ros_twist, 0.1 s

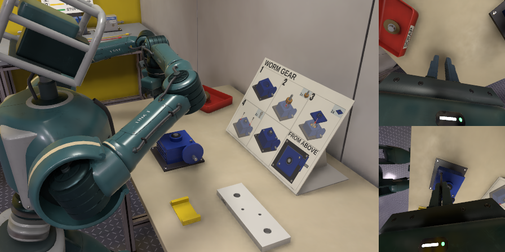R 348 197 159, 1 0 -100, 86 50 1, 4. L 436 412 130, 29 0 -96, -78 -58 -24, 17. Base. Camera 29 -831 666, 33 82 -47, 92 -38 -2

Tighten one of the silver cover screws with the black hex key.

right_twist: {linear: {x: -0.008, y: -0.011, z: -0.017}, angular: {x: 0.00, y: 0.00, z: 0.00}}
right_gripper: {position: 0.000}
left_twist: {linear: {x: 0.000, y: 0.000, z: 0.000}, angular: {x: 0.00, y: 0.00, z: 0.00}}
left_gripper: {position: 0.017}
cmd_vel: {linear: {x: 0.000, y: 0.000}, angular: {z: 0.00}}
